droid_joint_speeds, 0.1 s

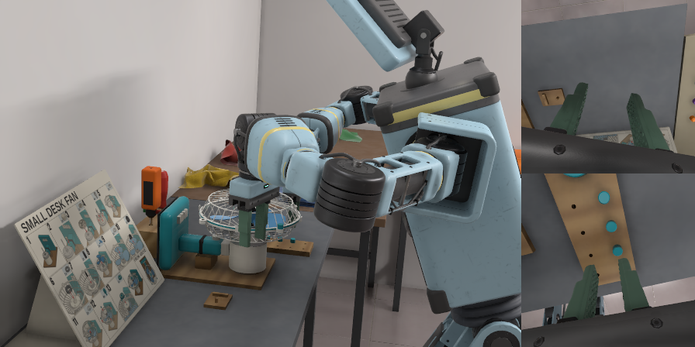R joints 106 59 -104 125 -102 77 -110, 381 -256 80, -1 0 -100, -4 -100 0, 25. L joints 117 70 -86 126 97 -96 -144, 382 315 232, 0 0 -100, 35 94 0, 46. Torso joints 452. Base. Camera 121 1691 734, 17 -95 -26, -98 -19 5

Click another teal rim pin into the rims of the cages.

[-0.27, -0.01, -0.13, -0.17, -0.31, -0.23, -0.14, 0.78, 0.00, 0.00, 0.00, 0.00, 0.00, 0.00, 0.00, 0.58, 0.000, 0.000, 0.000, 0.00]
